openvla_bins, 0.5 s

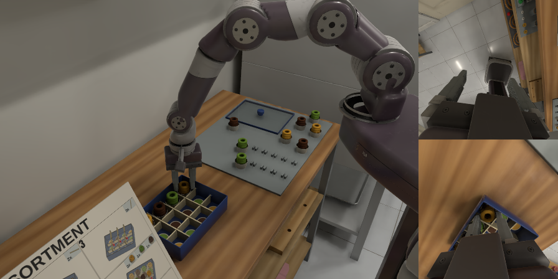R -72 125 1007, -1 82 57, 98 -9 16, 36. L 201 280 406, 0 83 56, -40 -51 76, 94. Base. Camera 727, 0 -83 -56

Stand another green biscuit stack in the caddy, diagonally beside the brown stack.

153 86 137 128 104 111 124 128 128 128 128 128 128 255 128 128 128
